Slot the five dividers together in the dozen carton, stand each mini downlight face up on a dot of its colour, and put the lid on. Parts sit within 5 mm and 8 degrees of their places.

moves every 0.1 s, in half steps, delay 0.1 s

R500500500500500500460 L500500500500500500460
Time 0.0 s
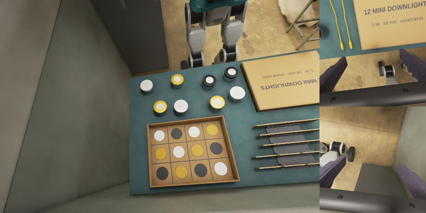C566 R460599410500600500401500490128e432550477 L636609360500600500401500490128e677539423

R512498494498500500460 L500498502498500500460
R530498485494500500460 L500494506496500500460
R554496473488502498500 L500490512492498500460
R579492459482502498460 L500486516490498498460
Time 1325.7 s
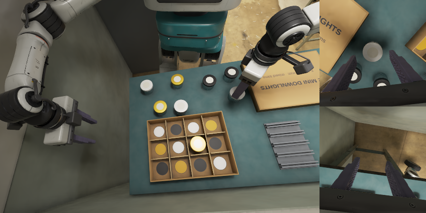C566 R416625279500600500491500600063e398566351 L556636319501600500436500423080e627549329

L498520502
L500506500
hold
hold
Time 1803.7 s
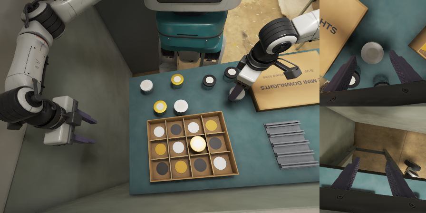C566 R416625279500600500491500600063e398566352 L555640320500600500436500423080e626551327

L518446484
L524430480
L528414476e525484538
L532406473e521482536
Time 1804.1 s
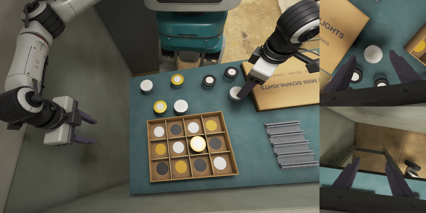C566 R416625279500600500491500600063e398566352 L559627316500600500436500423080e631549333

L530412475
L526426480
L518446486
L512464490
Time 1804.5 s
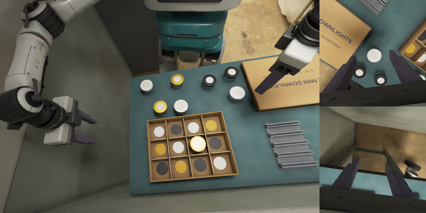C566 R416625279500600500491500600063e398566352 L565609311499600500436499423080e635547340

L506482494
hold
hold
hold
L494516506
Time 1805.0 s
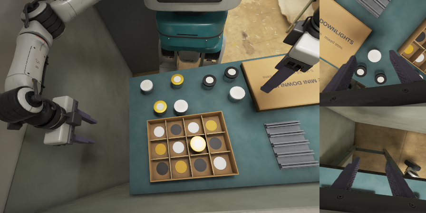C566 R416625279500600500491500600063e398566352 L566606310500600500436500423080e635546340

L486534512
L478554518
L470570525e490502482
L466584529e482500474
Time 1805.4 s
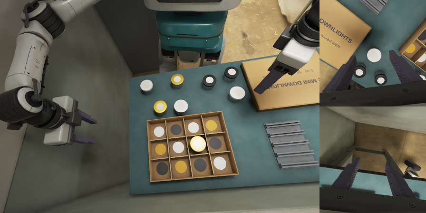C566 R416625279500600500491500600063e398566352 L564613312500600500436500423080e634547338

L464590529e477506464
L470586525e475512462
L478574518e477516466
L488556510e488516478
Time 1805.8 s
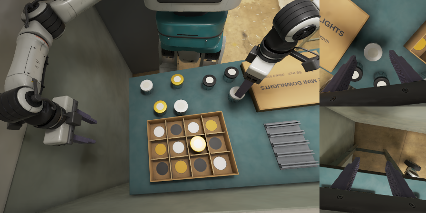C566 R416625279500600500491500600063e398566352 L557632318501600500436500423080e628548331

L494540504e494520486
L498520502
hold
L500500500
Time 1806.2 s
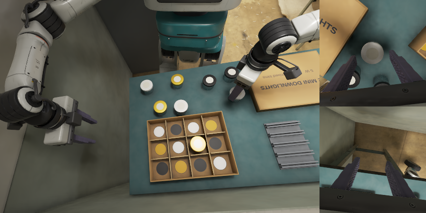C566 R416625279500600500491500600063e398566351 L555641320500600500436500423080e626551327

hold
L502498498
L506484496
L510468492
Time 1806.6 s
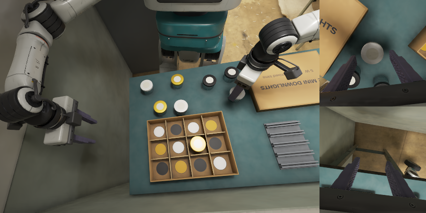C566 R416625279500600500491500600063e398566352 L555640320500600500436500423080e626551327

L518448486
L524430480
L530414475
L532406473
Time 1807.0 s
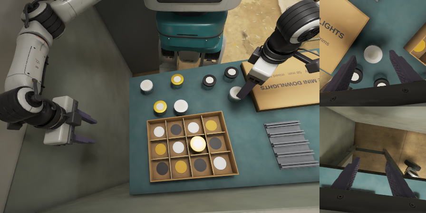C566 R416625279500600500491500600063e398566352 L559627316500600500436500423080e631550333

L530412475e514482528
L526424480
L518444486
L512464490
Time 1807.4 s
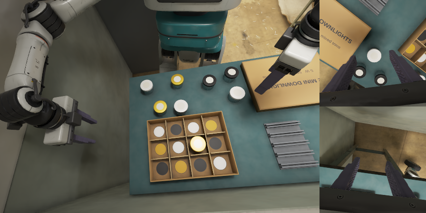C566 R416625279500600500491500600063e398566352 L565609311499600500436500423080e635547340

L506482494
hold
hold
hold
L494516506
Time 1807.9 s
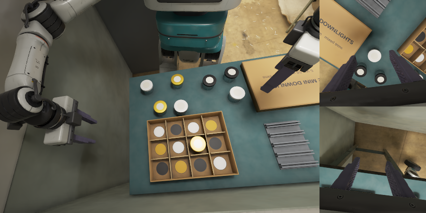C566 R416625279500600500491500600063e398566352 L566606310500600500436500423080e635546340

L486534512
L478554518
L470570523
L466584527e482504472
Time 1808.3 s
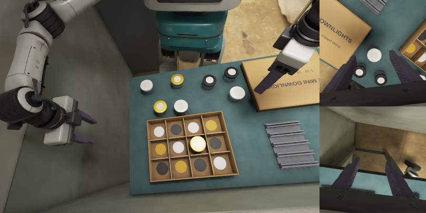C566 R416625279500600500491500600063e398566352 L564613313500600500436500423080e634547338

L464592529e473504464
L470586525e475512464
L478574518e477516468
L488556510e484514478
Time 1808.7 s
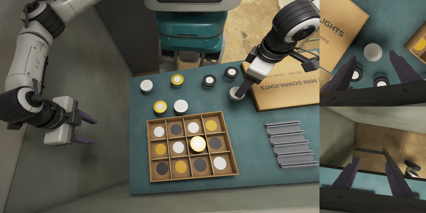C566 R416625279500600500491500600063e398566352 L557632318501600500436501423080e629549331

L494538506
L498518502
L500506500
hold
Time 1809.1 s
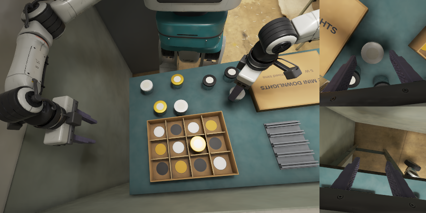C566 R416625279500600500491500600063e398566351 L555641320500600500436500423080e626551327

hold
L506484496
L512466490
L518446484
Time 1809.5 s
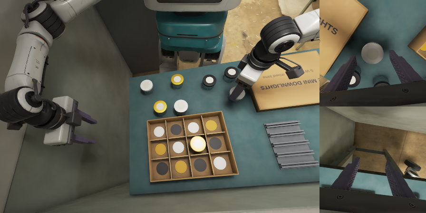C566 R416625279500600500491500600063e398566352 L556638319500600500436500423080e627551328

L522430480
L528414478
L532406475e521484536
L530412475e514482528
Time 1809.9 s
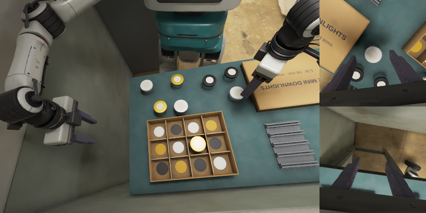C566 R416625279500600500491500600063e398566352 L561622315499600500436500423080e632549335

L526424478e510486520
L520446484
L512464490
L506482496
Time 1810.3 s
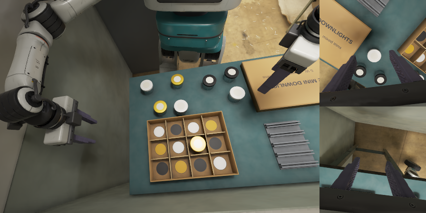C566 R416625279500600500491500600063e398566352 L566607311499600500436500423080e635547340

hold
hold
L494516504
L486534510
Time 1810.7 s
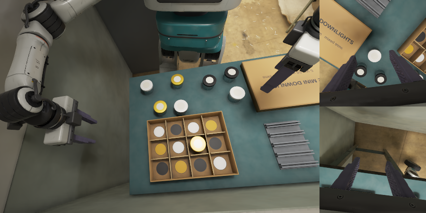C566 R416625279500600500491500600063e398566352 L566606310500600500436500423080e635546340

L478554518
L470570525
L466584529e482504472
L465592531e475506464
